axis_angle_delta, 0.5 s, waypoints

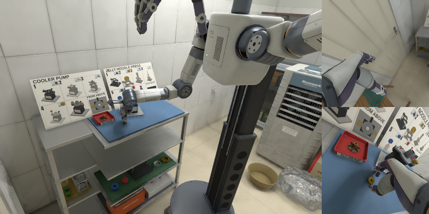R 513 -257 48, -1 0 -100, 13 -99 0, 30, tips 15 24 124, 24 70 125, 6 69 125, -10 40 66, -22 39 60. L 442 400 646, 0 0 -100, -100 0 0, 96, tips 15 12 123, 21 -106 124, 4 -106 125, -13 -107 122, -28 -104 102. Camera 548 763 676, -22 -86 -47, -97 22 6

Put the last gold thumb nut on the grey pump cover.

right position: -0.1 0.1 -1.9; gripper: 2.9; thumb: 0.0 0.2 0.0; index: 0.0 -0.2 0.0; middle: 0.0 -0.2 0.0; ring: 0.0 0.0 0.0; little: 0.0 0.0 0.0
left position: 0.0 0.0 0.0
